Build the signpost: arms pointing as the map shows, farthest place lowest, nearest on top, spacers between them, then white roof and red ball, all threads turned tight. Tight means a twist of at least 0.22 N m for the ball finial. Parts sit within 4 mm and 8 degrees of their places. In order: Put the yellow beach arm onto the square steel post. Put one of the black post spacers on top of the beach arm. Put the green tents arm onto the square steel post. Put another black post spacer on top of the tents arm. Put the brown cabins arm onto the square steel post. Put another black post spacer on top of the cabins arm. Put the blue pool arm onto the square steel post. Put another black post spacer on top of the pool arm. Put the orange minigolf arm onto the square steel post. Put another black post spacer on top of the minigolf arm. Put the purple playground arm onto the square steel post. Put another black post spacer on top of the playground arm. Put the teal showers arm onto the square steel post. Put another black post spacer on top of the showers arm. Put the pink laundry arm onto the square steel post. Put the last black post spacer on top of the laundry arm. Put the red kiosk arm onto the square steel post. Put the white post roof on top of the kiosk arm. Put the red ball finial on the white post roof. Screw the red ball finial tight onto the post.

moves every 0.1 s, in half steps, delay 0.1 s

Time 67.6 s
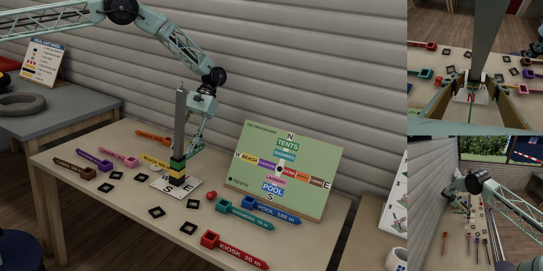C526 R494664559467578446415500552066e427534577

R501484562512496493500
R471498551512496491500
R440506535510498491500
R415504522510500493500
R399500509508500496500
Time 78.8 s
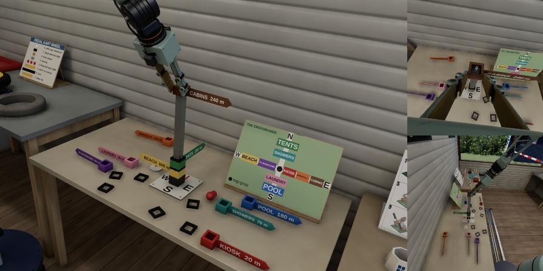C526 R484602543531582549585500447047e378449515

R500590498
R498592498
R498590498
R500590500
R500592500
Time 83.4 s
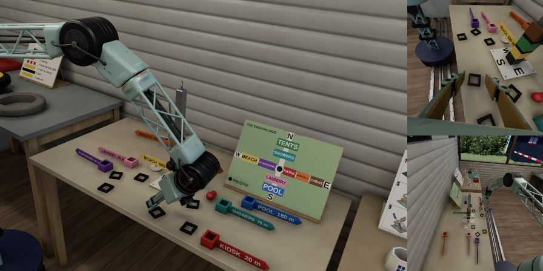C526 R477694495460576551579500561066e428550480

R502500500500500498500
hold
hold
R498508504
R494522508
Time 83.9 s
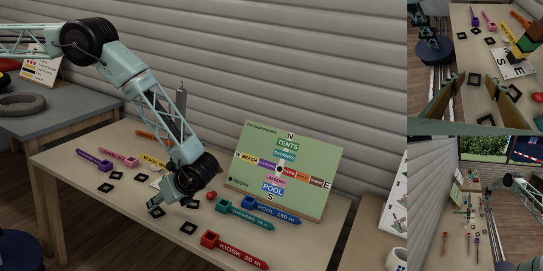C526 R477695495461577551579500561066e428550480

R491534512
R491540514
R494534510
R494522506
R498508502
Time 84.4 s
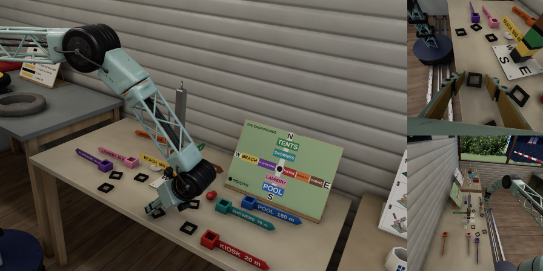C526 R475703498461576551579500561066e429555481

hold
hold
R500500500500498500468
R500500500
hold
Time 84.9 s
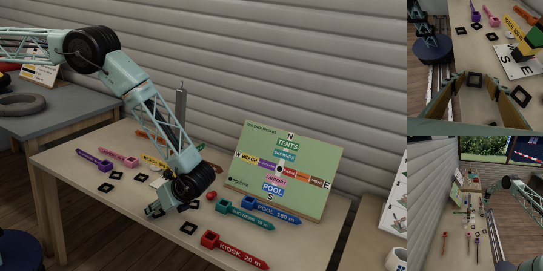C526 R475704498460577551578500562058e429555481

hold
hold
hold
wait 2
R500484500
R502466500500496500500
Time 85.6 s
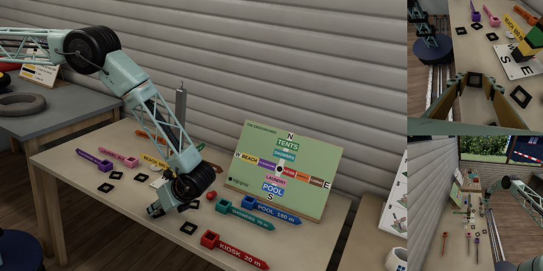C526 R475704498460577551578500562046e429554481

R506436502500486500500
R508414506500476502500
R507398512498470502500
R507394518500466502500
R507392524500462502500
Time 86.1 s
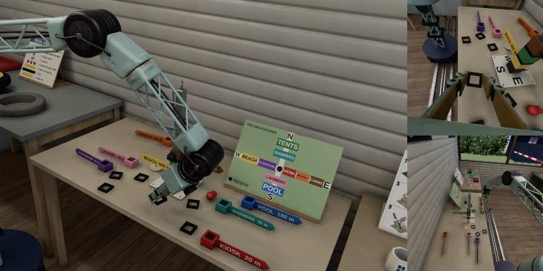C526 R476683500454578543567499574046e429539490

R507394526500460504500
R505394528502460504500
R507396528502462504500
R504396530502462504500
R504394530500460504500
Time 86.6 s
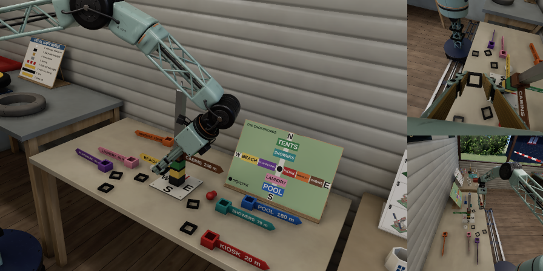C526 R478654507442578525537498593046e428524506

R504394530500460504500
R506394530500460504500
R506396532500462504500
R504396532500462504500
R504394534498462504500
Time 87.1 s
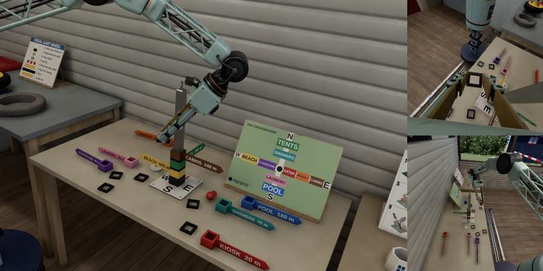C526 R480626515437578503502498600046e425510522

R506396536498462504500
R508400540498462504500
R510406545498462504500
R512412547498462504500
R514418549498460502500
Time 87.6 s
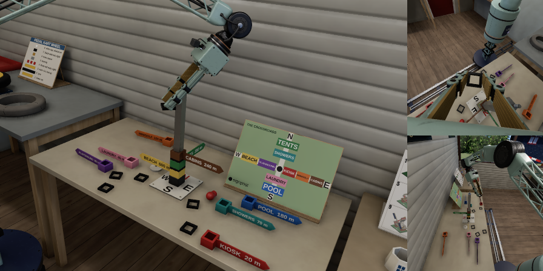C526 R482599526440577481468499595046e419498539

R513428551498460502500
R515436555498462502500
R517448557498462502500
R519458557498462500500
R519470555498462500500
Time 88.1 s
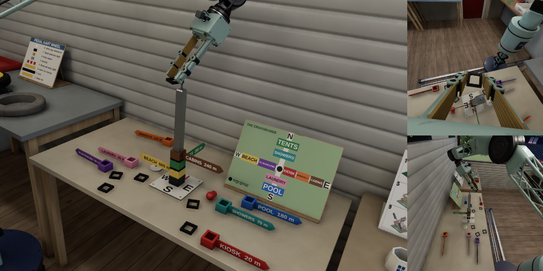C526 R486581540450577460436499577046e413491556

R517482553498464500500
R516504545498468498500
R512520533500474498500
R507526516500482498500
R504524508502490498500
